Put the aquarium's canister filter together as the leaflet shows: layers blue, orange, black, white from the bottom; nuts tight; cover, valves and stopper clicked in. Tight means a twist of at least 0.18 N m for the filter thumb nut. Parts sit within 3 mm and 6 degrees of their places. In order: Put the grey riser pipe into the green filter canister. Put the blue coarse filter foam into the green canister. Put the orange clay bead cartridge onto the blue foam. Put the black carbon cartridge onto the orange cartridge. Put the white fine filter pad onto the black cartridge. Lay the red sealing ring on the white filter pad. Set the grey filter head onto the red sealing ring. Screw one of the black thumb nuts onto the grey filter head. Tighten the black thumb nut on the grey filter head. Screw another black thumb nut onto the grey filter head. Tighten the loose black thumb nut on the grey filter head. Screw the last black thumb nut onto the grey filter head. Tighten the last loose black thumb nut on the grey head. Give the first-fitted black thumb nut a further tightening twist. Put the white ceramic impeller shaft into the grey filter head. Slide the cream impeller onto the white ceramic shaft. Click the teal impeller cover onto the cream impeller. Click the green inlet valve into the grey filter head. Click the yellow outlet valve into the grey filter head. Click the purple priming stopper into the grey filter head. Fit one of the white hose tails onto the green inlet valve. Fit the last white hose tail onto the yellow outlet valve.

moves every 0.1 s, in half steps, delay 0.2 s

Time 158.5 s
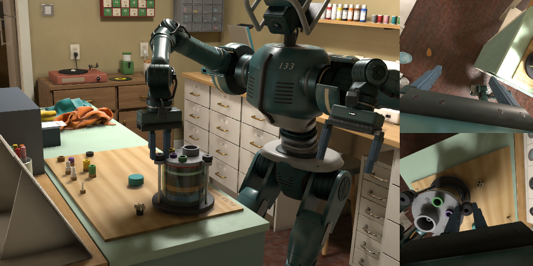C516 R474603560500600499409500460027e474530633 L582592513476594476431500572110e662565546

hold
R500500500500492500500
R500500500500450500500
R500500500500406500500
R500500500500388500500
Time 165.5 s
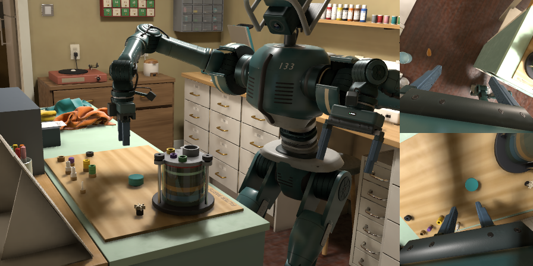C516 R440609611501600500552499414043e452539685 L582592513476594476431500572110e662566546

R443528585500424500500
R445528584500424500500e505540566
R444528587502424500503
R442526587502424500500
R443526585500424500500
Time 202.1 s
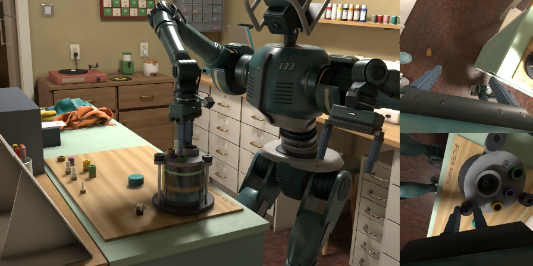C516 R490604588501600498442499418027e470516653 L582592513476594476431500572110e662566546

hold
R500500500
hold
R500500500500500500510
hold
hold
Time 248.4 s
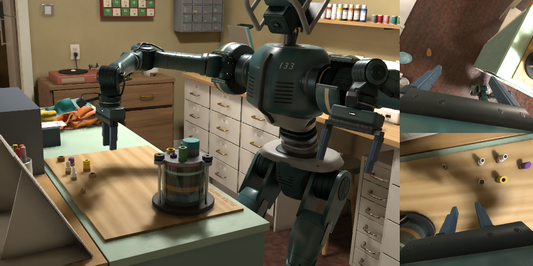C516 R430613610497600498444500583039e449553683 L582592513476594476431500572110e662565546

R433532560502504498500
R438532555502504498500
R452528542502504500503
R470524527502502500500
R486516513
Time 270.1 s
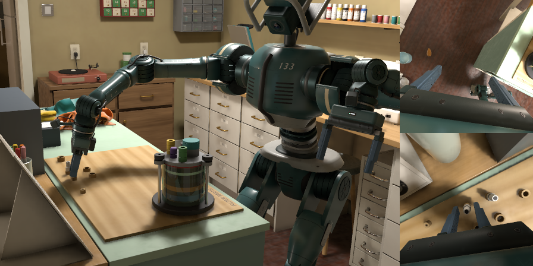C516 R402635609475597493474500596034e449563677 L582592513476594476431500572110e662566546

R500500498500500500473
hold
R500502500
hold
hold
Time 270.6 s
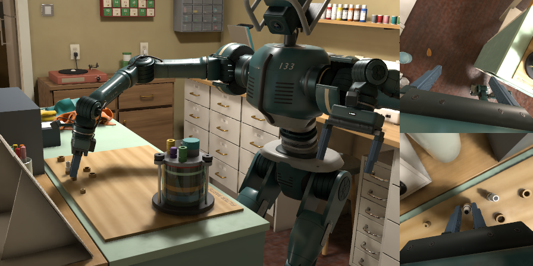C516 R402635609475597493474500596017e449563676 L582592513476594476431500572110e662566546

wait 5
R500502502
hold
hold
hold
R500482500
R502458500
R511438492500496500500
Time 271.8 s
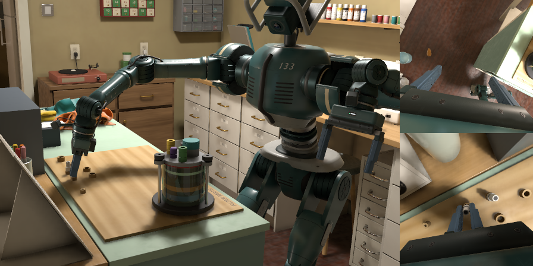C516 R402635609475597493474500596016e449562677 L582592513476594476431500572110e662566546

R522428484500492500500
R542428473500490500500
R563438463500488498500e503462495
R576450455500486498500
R583458450500486500500
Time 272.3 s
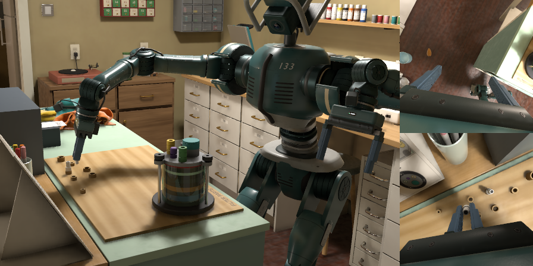C516 R407619606475597492469500595016e449556679 L582592513476594476431500572110e662566546

R586464447500488500500
R585468449500488498500
R585466449500488498500
R587466449500486498500
R587468449500486500500
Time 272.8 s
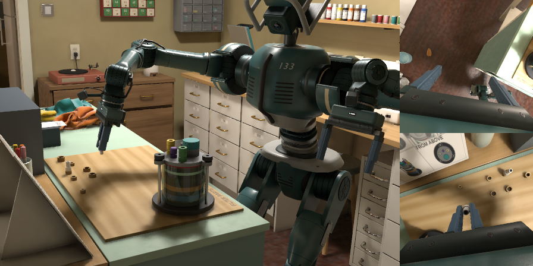C516 R430607593477597489457500590016e450549673 L582592513476594476431500572110e662565546

R587466449500488500500
R587466449500488500500
R587466449500486498500e523474445
R587466449500486500500
R585468449498488500500
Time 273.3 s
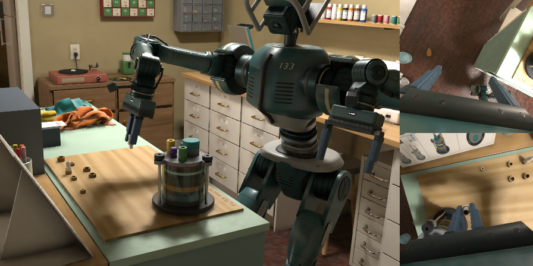C516 R457597577479597486445500583016e456542657 L582592513476594476431500572110e662565546

R587468449498488500500
R585466449500486500500
R578470455500488500500
R566480460498490498500
R544494474498492498500
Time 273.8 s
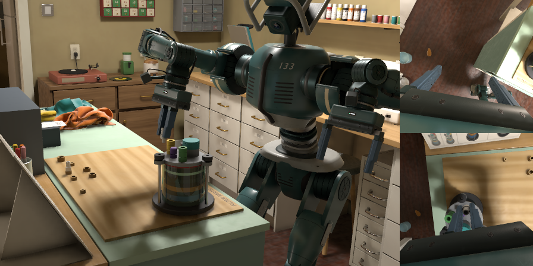C516 R478589565480597484436500577016e463537644 L582592513476594476431500572110e662565546

R524504486
R509506494
hold
hold
hold
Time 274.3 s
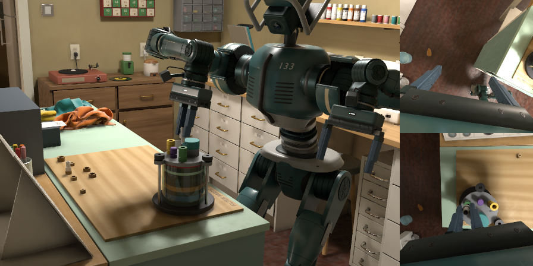C516 R489587558482597482432501573016e468537637 L582592513476594476431500572110e662565546

R500508500
R500516502
R500516502
R500516500
R500516500
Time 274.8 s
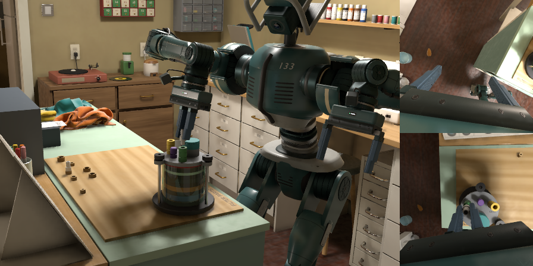C516 R489589559482597482432501573016e468537637 L582592513476594476431500572110e662565546

R500514500
R500514500
R500514500
hold
hold
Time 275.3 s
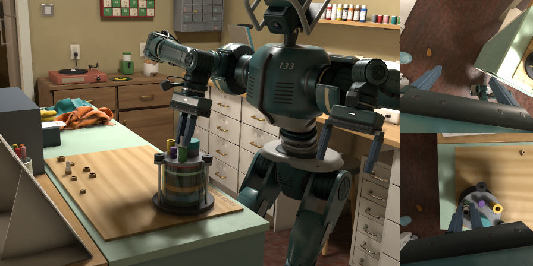C516 R489594559482597482432501573016e467539637 L582592513476594476431500572110e662565546

R500504500502500500512
hold
hold
hold
R500494500
R500476500
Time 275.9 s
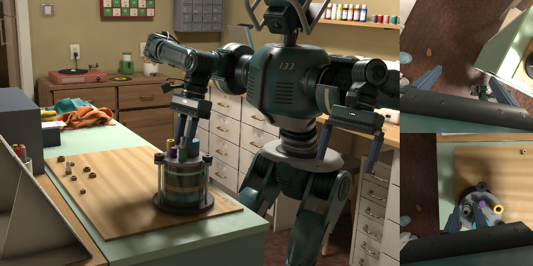C516 R489594559482597483432500573028e467540636 L582592513476594476431500572110e662565546

R498456500
R494450503
R487456508
R467472522500502502500e488482526
R449492535500504500500e475490543
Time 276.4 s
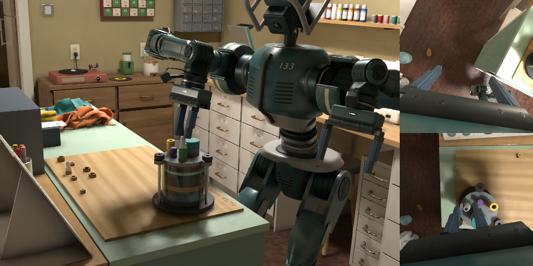C516 R488585559482597483432500573028e468536638 L582592513476594476431500572110e662565546

R433514546500506500500
R418528554500506500503
R416536557500504500500
R415538559502506500500
R415538559502506500500
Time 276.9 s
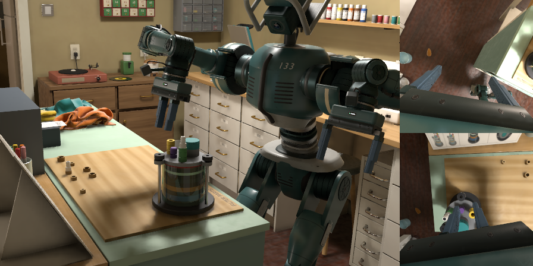C516 R471587571481597483435500576031e458538654 L582592513476594476431500572110e662565546

R413540559500506502500
R415538559500506502500
R414538557500506500503
R415538559500506500500
R415538559500506500500e492514552
